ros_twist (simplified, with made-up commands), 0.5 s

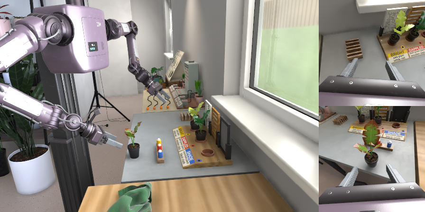R 246 -124 97, 59 54 -60, 68 -73 1, 78. L 348 356 157, 72 -1 -69, -1 -100 0, 76. Base. Camera 700 -906 522, -29 91 -30, 96 29 -5

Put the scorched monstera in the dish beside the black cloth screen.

right_twist: {linear: {x: 0.008, y: 0.009, z: -0.017}, angular: {x: 0.00, y: 0.00, z: 0.00}}
right_gripper: {position: 0.078}
left_twist: {linear: {x: 0.000, y: 0.001, z: 0.000}, angular: {x: 0.00, y: 0.00, z: 0.00}}
left_gripper: {position: 0.076}
cmd_vel: {linear: {x: 0.000, y: 0.000}, angular: {z: 0.000}}
